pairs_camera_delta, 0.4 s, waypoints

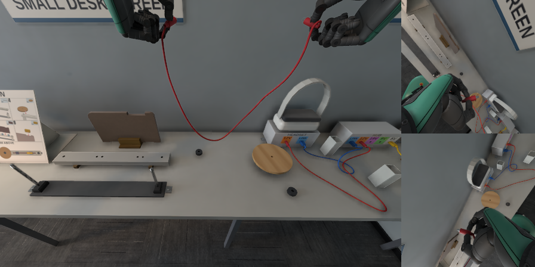R 217 -215 304, -84 -2 55, 49 41 77, 1, tips 18 34 106, 19 56 108, 7 44 67, -10 42 60, -22 40 54. L -56 -215 300, 87 13 47, 48 -39 -78, 0, tips 18 -35 106, 19 -57 108, 7 -44 67, -10 -41 60, -22 -40 54. Base. Head 0 35. Camera 521, 0 -75 -66

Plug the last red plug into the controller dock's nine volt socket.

R: position x=+0 y=+0 z=+0 rotation rx=+0.1 ry=-0.1 rz=-0.1 grip=-1 thumb thumb_x=+0 thumb_y=+3 thumb_z=-1 index index_x=+0 index_y=-3 index_z=-1 middle middle_x=+0 middle_y=+0 middle_z=+1 ring ring_x=+0 ring_y=-1 ring_z=+1 little little_x=+1 little_y=+0 little_z=+1 | L: position x=+0 y=+0 z=+0 grip=+1 thumb thumb_x=+0 thumb_y=-2 thumb_z=-1 index index_x=+1 index_y=+3 index_z=-1 middle middle_x=+0 middle_y=+0 middle_z=+1 ring ring_x=+0 ring_y=+0 ring_z=+1 little little_x=+0 little_y=+0 little_z=+1 | base forward=+0 left=+0 turn_left=+0.0
